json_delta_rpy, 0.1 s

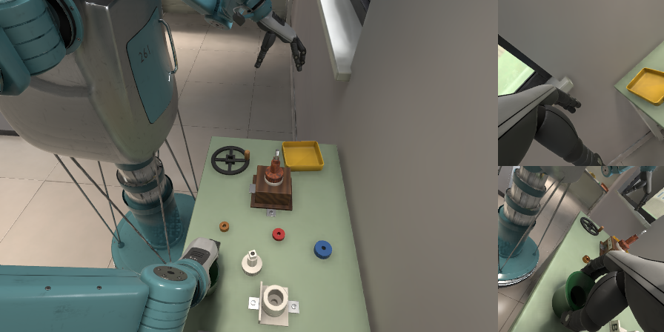R 292 -384 836, 0 0 -100, 22 98 0, 48, tips 15 13 124, 24 77 125, 6 77 125. L 422 164 985, 0 0 -100, -100 0 0, 96, tips 15 12 123, 21 -106 124, 4 -106 125. Base. Camera 386 -591 1387, -3 67 -74, 100 8 2

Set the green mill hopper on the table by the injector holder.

{"right": {"grip": 0.54, "thumb": {"thumb_x": -0.1, "thumb_y": -1.7, "thumb_z": 0.3}, "index": {"index_x": 0.0, "index_y": 1.9, "index_z": 0.0}, "middle": {"middle_x": -0.3, "middle_y": 1.5, "middle_z": 0.1}}}
